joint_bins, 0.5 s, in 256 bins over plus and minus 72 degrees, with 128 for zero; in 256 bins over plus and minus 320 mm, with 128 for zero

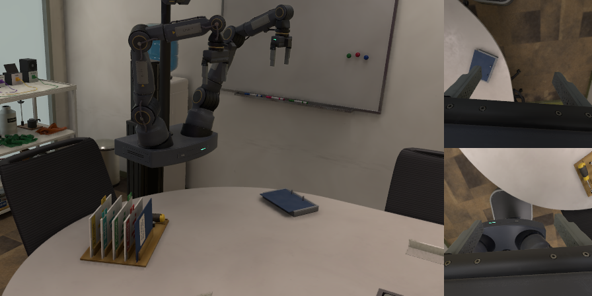R joints -30 12 9 77 -18 104 37, 364 -100 514, 0 0 -100, 0 -100 0, 110. L joints -11 14 0 53 -22 115 2, 424 292 564, 0 0 -100, 0 100 0, 110. Torso joints 540. Base. Camera 1592 -1587 836, -59 75 -30, 77 63 5

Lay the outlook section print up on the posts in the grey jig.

128 127 128 129 128 128 128 255 128 127 128 129 128 128 128 255 128 172 142 126
